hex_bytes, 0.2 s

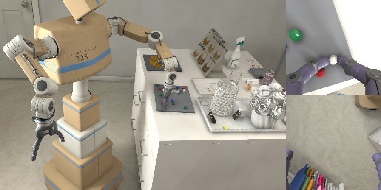R -325 895 852, 0 100 0, 62 0 79, 126, tips 0 -74 146, 0 74 147. L 241 1043 1433, 0 100 0, -30 0 -96, 12, tips 0 14 146, 0 -14 147. Base. Camera 1071, 5 56 83, 100 -9 0

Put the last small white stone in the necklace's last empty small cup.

8008008008008008000008008008008008008007FF7FA7E4800800800EC58008017FB800800800800800800
